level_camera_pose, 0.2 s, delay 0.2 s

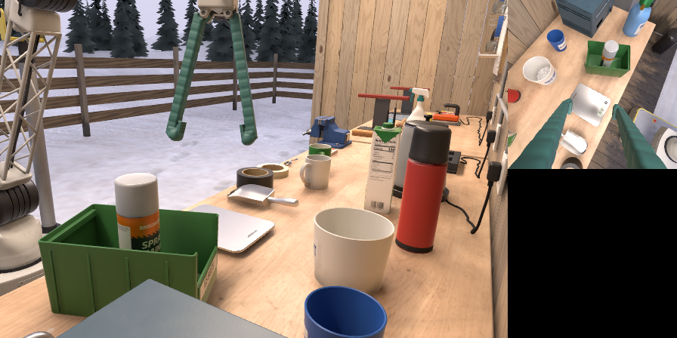R -88 162 815, -3 98 -21, -99 0 13, 137. Camera 385, 1 28 96, 100 -3 0
R478541454497598479401500513137

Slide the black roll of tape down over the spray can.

R486543478498599487401500514137
